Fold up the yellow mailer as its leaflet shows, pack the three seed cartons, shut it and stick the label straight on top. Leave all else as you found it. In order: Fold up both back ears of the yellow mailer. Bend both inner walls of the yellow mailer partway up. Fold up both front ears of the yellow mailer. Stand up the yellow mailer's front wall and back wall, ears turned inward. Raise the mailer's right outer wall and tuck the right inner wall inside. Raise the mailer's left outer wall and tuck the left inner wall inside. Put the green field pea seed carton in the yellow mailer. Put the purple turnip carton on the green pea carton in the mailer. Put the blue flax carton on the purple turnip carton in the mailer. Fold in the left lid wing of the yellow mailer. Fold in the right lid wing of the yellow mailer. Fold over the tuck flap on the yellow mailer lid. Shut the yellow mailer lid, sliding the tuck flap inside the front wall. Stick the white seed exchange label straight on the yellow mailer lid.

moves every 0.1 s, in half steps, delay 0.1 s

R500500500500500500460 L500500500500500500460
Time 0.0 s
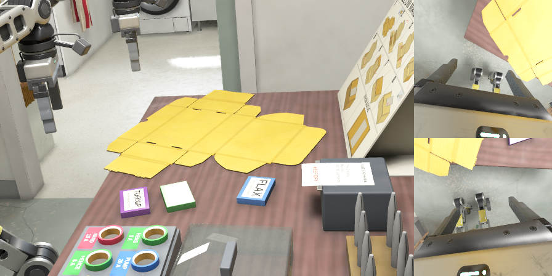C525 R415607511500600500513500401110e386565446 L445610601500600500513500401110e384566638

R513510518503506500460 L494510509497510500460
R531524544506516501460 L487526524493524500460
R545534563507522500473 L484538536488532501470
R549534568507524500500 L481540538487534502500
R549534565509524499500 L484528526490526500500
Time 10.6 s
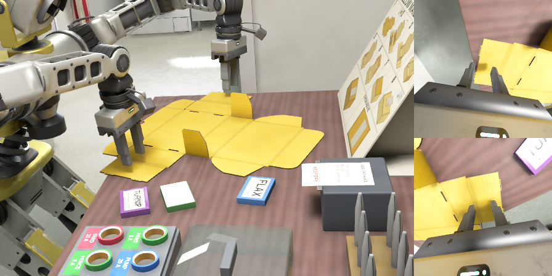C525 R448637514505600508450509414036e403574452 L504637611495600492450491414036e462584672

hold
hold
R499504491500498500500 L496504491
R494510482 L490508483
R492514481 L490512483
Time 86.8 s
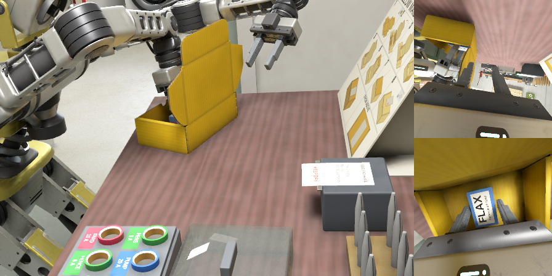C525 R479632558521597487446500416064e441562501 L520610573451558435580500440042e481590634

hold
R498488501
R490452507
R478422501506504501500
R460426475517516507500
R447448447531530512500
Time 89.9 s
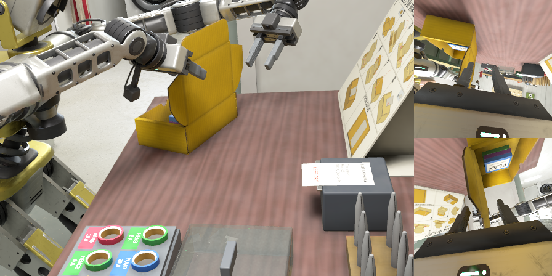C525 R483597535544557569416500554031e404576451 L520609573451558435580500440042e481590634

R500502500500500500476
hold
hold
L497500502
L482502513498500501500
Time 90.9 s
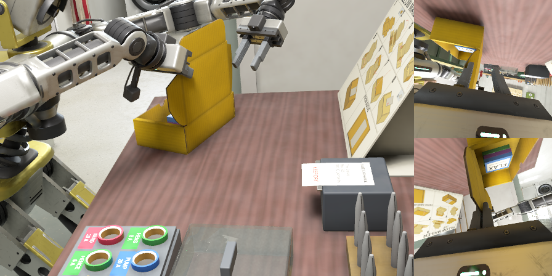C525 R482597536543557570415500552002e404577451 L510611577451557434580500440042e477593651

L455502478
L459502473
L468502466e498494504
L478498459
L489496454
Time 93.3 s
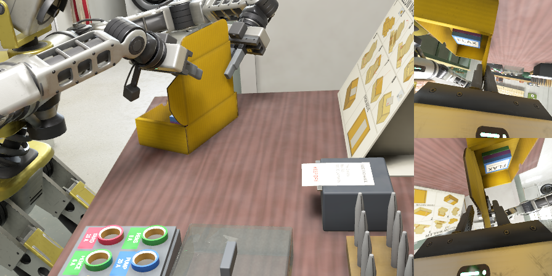C525 R483597535544558569416500554042e404576451 L500610564451557434580500441006e477592650

R475494461
R456490435 L500500500
R447488422
R454492422e430532479
R476506426500496500500e451528486
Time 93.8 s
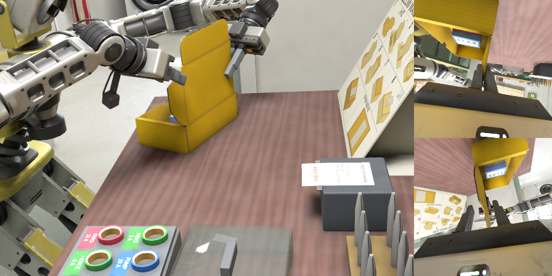C525 R473595520544557569416500554042e389583445 L500610564451557434580500441006e477592650

R505520435500494500500e481518494
R537538449500492500500
R556548475500490500500
R550558515
R529554543
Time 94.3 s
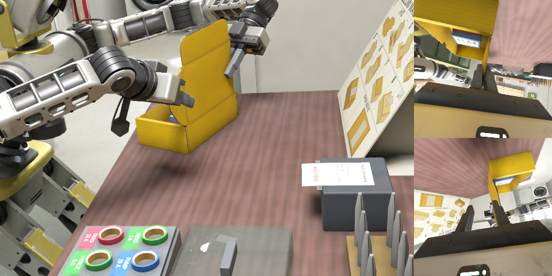C525 R481605511539557572412500548042e393586445 L500610564451557434580500441006e477592650

R495532545
R472512533500500500500
R467506529
R472508533
R481508543
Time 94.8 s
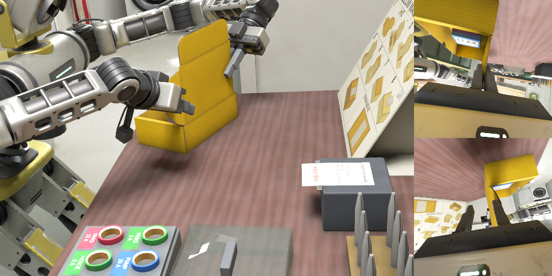C525 R476610520540557572412500548042e392587445 L500610564450557435579500439006e477592650

R491506549
R500504552
R508502549e531476512
R515502546
R528498539
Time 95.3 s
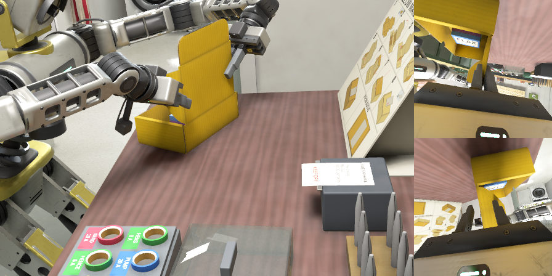C525 R476611532539557572412500548042e399583447 L500610564451557434580500440006e477593650

R538498529
R538496522
R523496511
R508498504
hold
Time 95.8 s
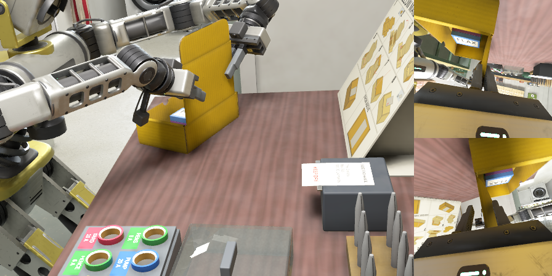C525 R483611537539558572412500548042e407580451 L500610564451557434580500441006e477592650

hold
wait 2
R502500499500500500460
R502500499500500500460
R502500499500500500472
R498500501500500500500
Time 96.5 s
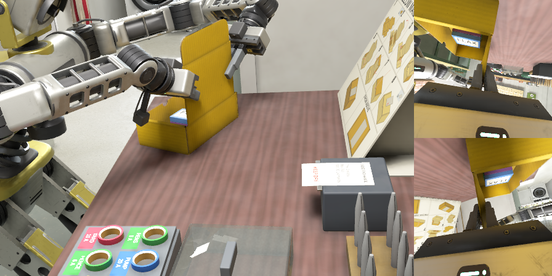C525 R483610537539557572412500548007e407580451 L500610564451557434581500441006e477592650

hold
hold
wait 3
L501500502500500500536
hold
L500500500
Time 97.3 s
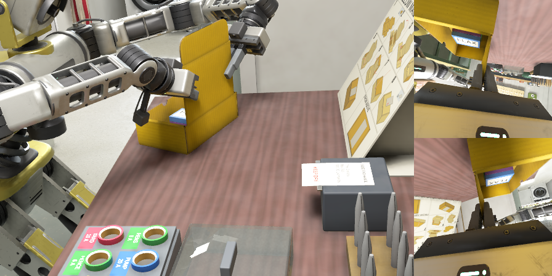C525 R483610537539557572412500548006e407580451 L500610564451557434580500441033e477592650

R500500500
L512488516
L533468550e500500503
L554446562503498498500
L561436545511498492500
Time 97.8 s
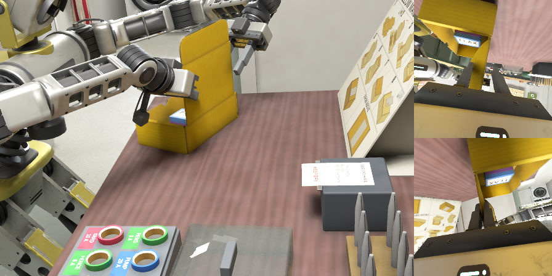C525 R483610537539557572412500548006e407580451 L505606571451557434581500441042e477591650

L557430514518498487500
L549436492521496485500
L543444481521494485500
L522450462520494486500
L493456439520496486500
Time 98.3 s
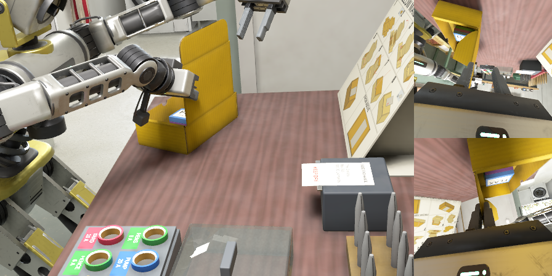C525 R483610537539557572412500548006e407580451 L518590572461572442583500444042e478576627

L467468420518498487500
L449480411515500490500
L439488411511500492500e486476478
L436488411510500493500e483474470
L436490411510500493500e482476458
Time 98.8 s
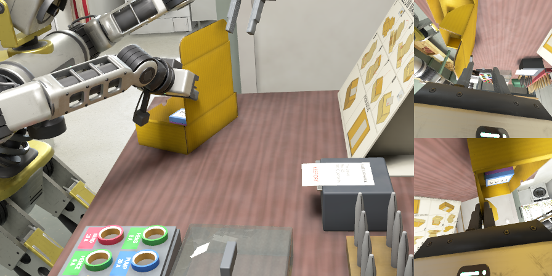C525 R483610537539557572412500548006e407581451 L507583550469582453583500445042e474568617

L436490411510500493500
L441492442508500497500
L448496486506500501500
L454504515503498505500
L455512523504500509500
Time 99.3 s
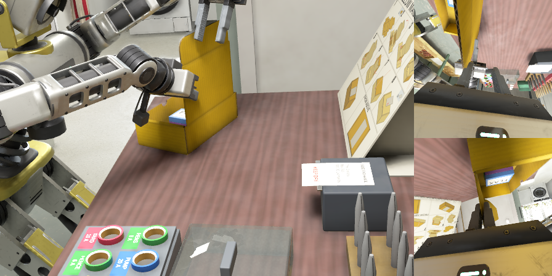C525 R483610537539557572412500548006e407580451 L492581536471587459583502445042e472565615

L455524520507502513500
L460538516508502514500e510512527
L468548513508500514500
L474552511508500514500
L480542507507500510500
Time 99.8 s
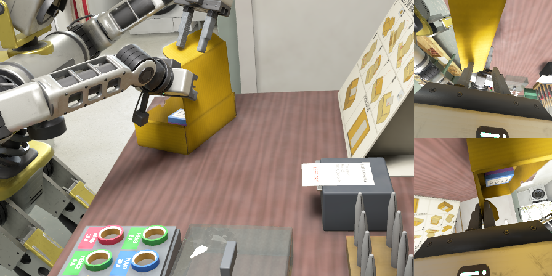C525 R482611537539558572411502546006e406581451 L483589541463586464583513446041e474568622

hold
L494512499
L497508500
hold
R500500500500500500500
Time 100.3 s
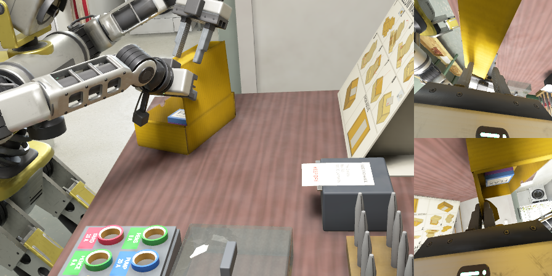C525 R482611537539558572411502546006e406581451 L481592542461585466583517446041e475569623

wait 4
R500500500500500500500
hold
hold
hold
R500500500501500502536
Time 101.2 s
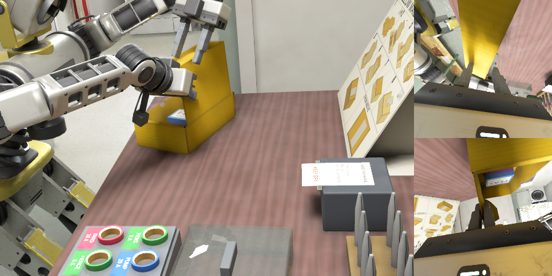C525 R482611537539558572411503545006e406581451 L481592542460585466582517446042e475569623

hold
hold
hold
R496498491501504502500
R481496460502506503500
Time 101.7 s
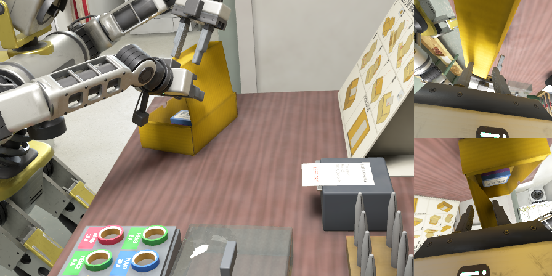C525 R482610537539558572411502546042e406581450 L481592542460585466582517446042e475569623

R470496431502502503500
R480504424500496503500
R502518434495492503500
R535536450489488505500
R557548474489486505500
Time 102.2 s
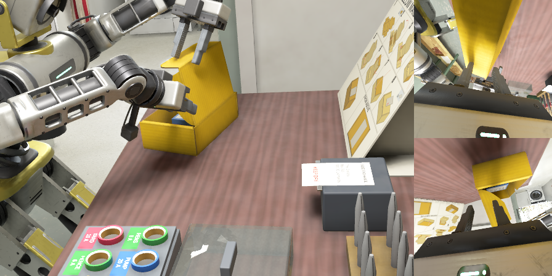C525 R481614520534561571410501543042e399587446 L480592542460585466582517446042e475569623

R555552515493488505500e569496524
R542552549497494502500
R533548570
R526546570 L498508501499500498500
R508546556 L485522503494498492500
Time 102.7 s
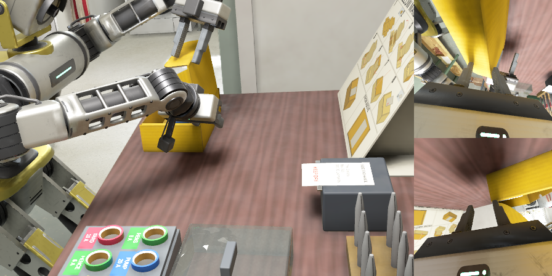C525 R492623531530562572408500538042e414587453 L480592543460585466582517446043e475569624

R495550538 L475538506490496485500
R492550520492500503500 L470540517486498480500
L469538522485500476500
L473542524485500476500
L475542523485500476500
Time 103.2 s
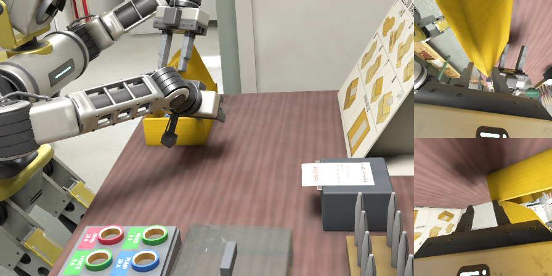C525 R492626535530562573408498539042e416587454 L471600547477586455585495447043e474572641

L475542520485500476500
L475544520487500475500
L475544520487500475500
L480540514486502478500e486506542
L490524507
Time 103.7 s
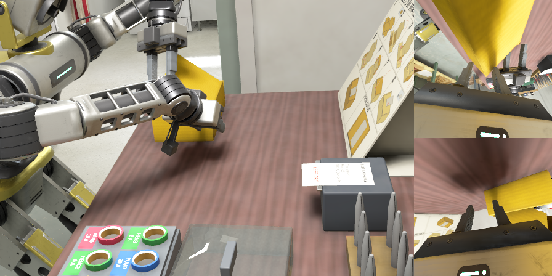C525 R491629536529564571408500538042e417587454 L464611552496582443581469449043e470574654

L497508502498500497500
L500502500
hold
R507498500500496500500
R532498499500482500500
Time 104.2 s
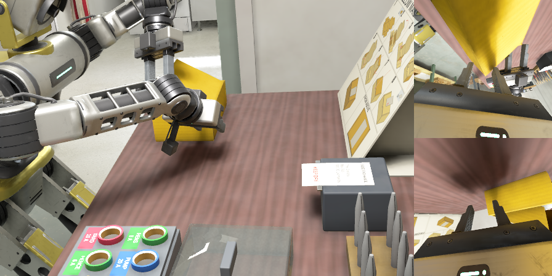C525 R492629535529564571407500537042e418587455 L464612552497582442580468450043e470574655

R551498503498470501500
R555498512500464500500
R543496529500464500500
R522496555500464500500
R503498569500468500500
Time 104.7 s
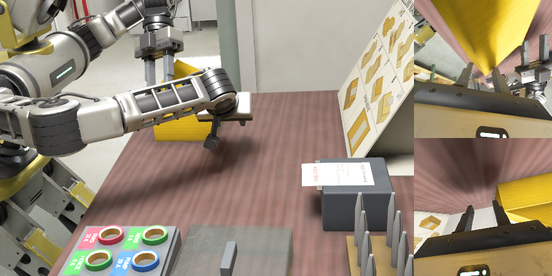C525 R503628542505565576400500507042e435592468 L464612552497582442580468450043e470574655

R490506554
R487510529500496500500 L502502499
R491506511 L504504499499500496500
L510508500500500493500
L516512501
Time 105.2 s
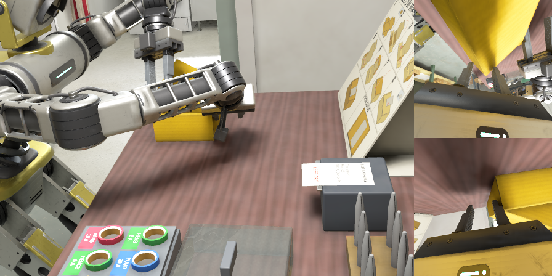C525 R501629550500565576400500499042e438593472 L464612552499581442579466450042e470574656

L517512500500500500500
L514510500
R494502502500498500500 L510508500
hold
hold
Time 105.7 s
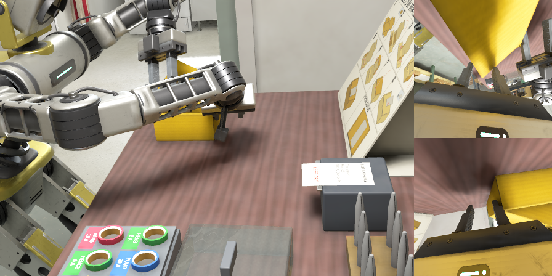C525 R501629550500564576400500499042e438593472 L466613552498581442579466449042e470576656

hold
hold
hold
R500500500500500500500 L500500500500500500500
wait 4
R497502500 L506504498500500497500
R496504501501498502500 L509504499502498496500
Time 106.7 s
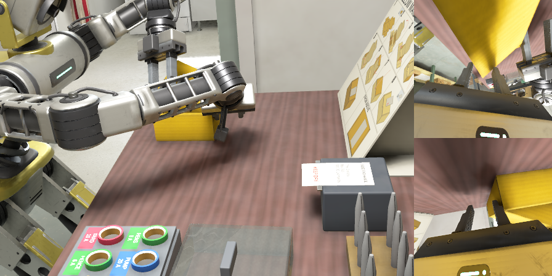C525 R501629550500564576400501500042e438593472 L466613552497581442579467449042e470576656

hold
L507504500
L506502501499500498500
hold
L504502499
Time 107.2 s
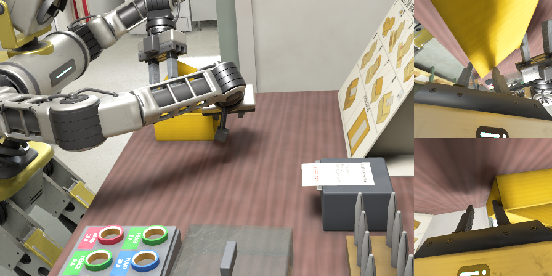C525 R501629550500564577400500499042e438594472 L466613552498582442579466449042e470575656

hold
R500500500500500500500 L500500500500500500500
hold
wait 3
R496502501 L506502498
R494502502498498501500 L506502498500498497500
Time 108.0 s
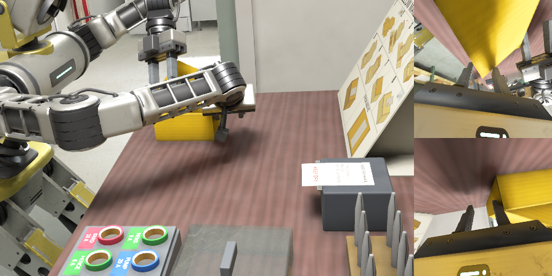C525 R501629549500564577400500499042e438594472 L466613552498582442579466449042e470575656

L507504500
hold
L504502499499500498500
hold
L504502499499500498503
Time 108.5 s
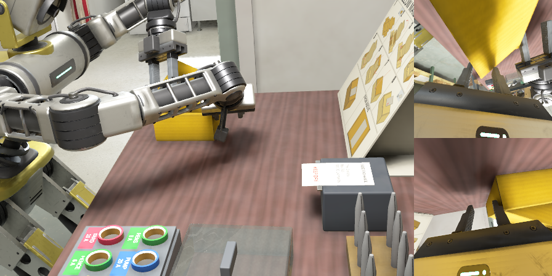C525 R501629550499564577400500499042e438593472 L466614552499582443579466450042e470575656

L504510499499500496500
L506518501499500491500
L504522502499498488500
L503520500497498490500
L501514502501498504500
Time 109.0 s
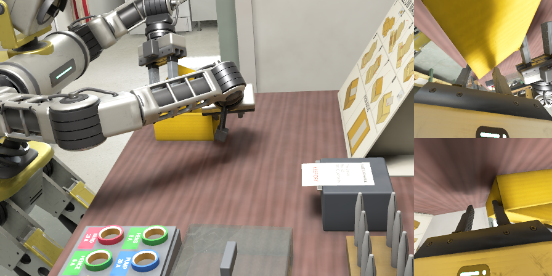C525 R501629550499564577400500499042e438593472 L466617552503581442578462450046e470576656

L501508502505496524500
L501504502507494534500
R499498496 L501510504508492539500
R513476473500500500500 L499512506510492537500
R526446447500502500500 L496516505511490539500
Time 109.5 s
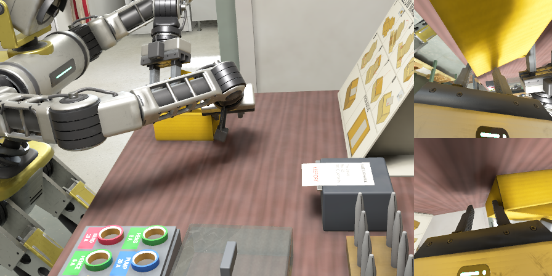C525 R501628549499564576400500499042e438593472 L466618553486582444586483452047e472581655

R524424431 L490518507512490538500
R513424432498502501500 L489522508511490536500e506510491
R511432426492504496500 L492522506507494524500e503508498
R515446415483508487500 L496518501e503508498
R523468402472514478500 Le502506499
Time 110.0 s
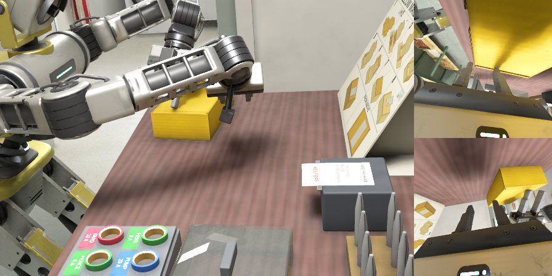C525 R506610531503567574400503502042e435584470 L464622554468579449590510458045e474584654

R530486395463520472500 L500504503503500500500
R535494391458522469500 L505472514
R537492390457522467500 L514440527503498500500
R534490390458522469500e460468479 L533438550502492496500
R533490388458522469500 L548462571504488495500
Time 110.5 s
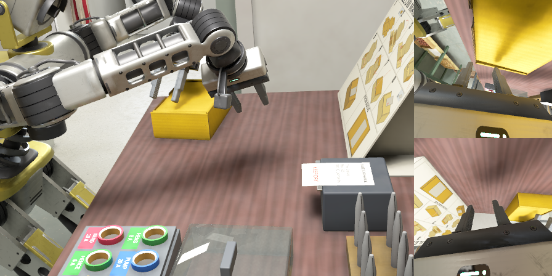C525 R515606502535583544406532514042e426576464 L466615558469580449591509459045e471581658

R533488388458522469500 L557478582504488492500
R534488387457522467500 L558480581504488492500
R533486388457522467500 L558480581504486492500
R532494393461522469500 L558482581505486494500
R527530421472516478500 L558482581505488494500e468500538
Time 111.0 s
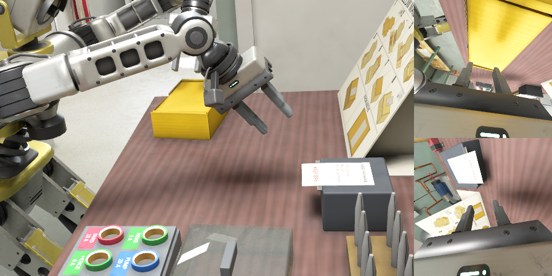C525 R524603472564577502424563513042e418573459 L481608580481584449596505471045e462583672

R522564455483508487500 L558480581505488494500
R513554481 L557480582504488492500
L553482578504488492500
L533490550504492495500
hold
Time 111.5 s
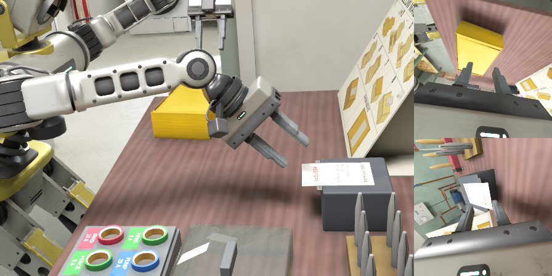C525 R528612464570571491430571510042e418577458 L495603601491586450598499482045e456584679

L502500499
hold
hold
hold
R504512499500502500488
R508522497
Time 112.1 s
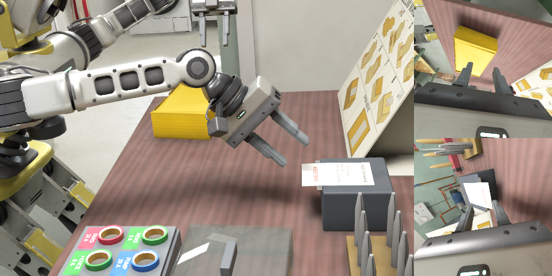C525 R528612464570571491430571510042e418577458 L496603602492587451598499482045e456584678

R511530495
R511528495
R510526497
R512524499
R518518497
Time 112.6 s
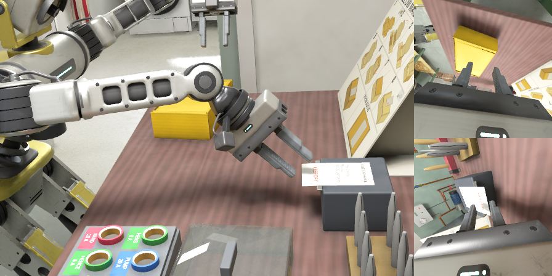C525 R530619463570571490430571510030e421580459 L496603602492587451598499482045e456584678

R522512496
R519504499
R512496499
R506490498
R503486498
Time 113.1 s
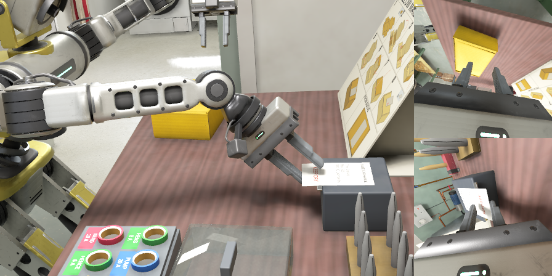C525 R534621462570571490430570510031e424581461 L496603602492587451598499482045e456584678

R503484498
R503486498
R502490499499500498500
hold
hold
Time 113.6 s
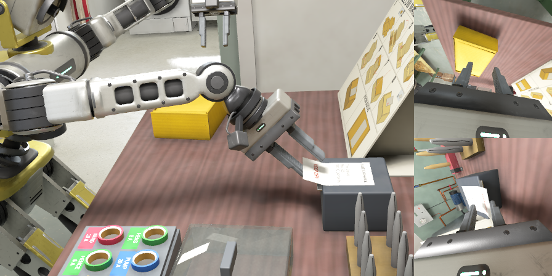C525 R535617462570571490430571510030e424580461 L496603602492587451598499482045e456584678

R500500500500500500470
hold
hold
hold
hold
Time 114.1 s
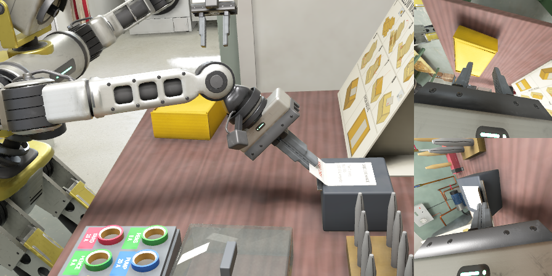C525 R535617462570570490430571510000e424580461 L496603602492587451598499482045e456584678

hold
R500480500 L499510471492520503460
R503454500 L500522441485542506460
R507436500 L498528428483550507460
R509438499 L497524434483546507500
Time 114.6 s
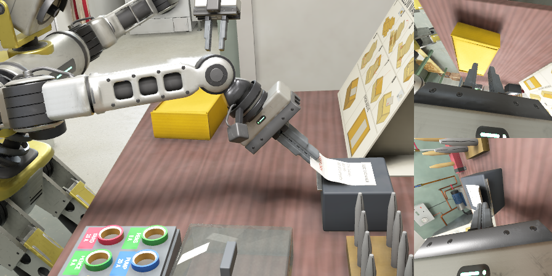C525 R535611462570570490430571510000e425578463 L496606594479583448593500464000e463585672

R513440498 L498514460489530505500
R511444505 L500504486
R489452543500502500500e492464513
R462466581498504501500
R449480603500504503500
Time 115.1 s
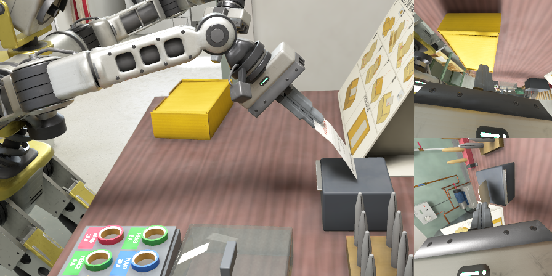C525 R535597468570571490430571510000e425570467 L496609587468579447585500448000e467587667

R447492604501504502500
R448500606501504502500
R446502607501504502500
R448502609501504502500
R446502607501504502500e497462530
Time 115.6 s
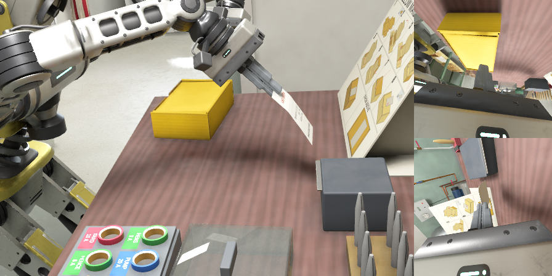C525 R521595496569572487430570513000e420561469 L495609587468579447585500448000e467587667

R446502607501504502500
R448502606500504503500
R448502606501504504500
R448502609502504503500
R446502607501504502500
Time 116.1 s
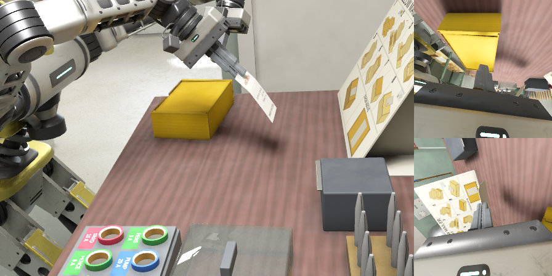C525 R507595524567573485429569516000e422552481 L495609587468579447585500448000e467587667

R448502606501504502500e511464571
R448502606501504502500
R448502606501504502500
R449506608501504502500
R448510606501504502500
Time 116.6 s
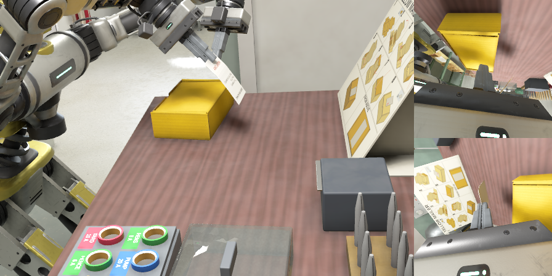C525 R492596553565574482429568519000e425544501 L495609587468579447585500448000e467587667

R449522603500504503500
R454530594
R472524560
hold
R500500500
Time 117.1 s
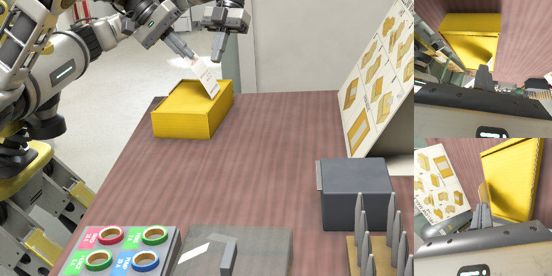C525 R482601574564574480429567521000e427543518 L495609587468579447585500448000e467587667

hold
hold
hold
hold
hold
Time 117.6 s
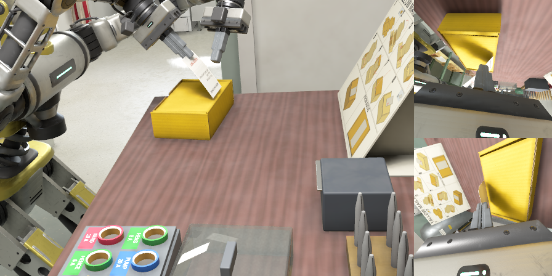C525 R482601574564574481429567521000e427543517 L495609587468579447585500448000e467587667

hold
hold
hold
R503502498500502500500
R505506497
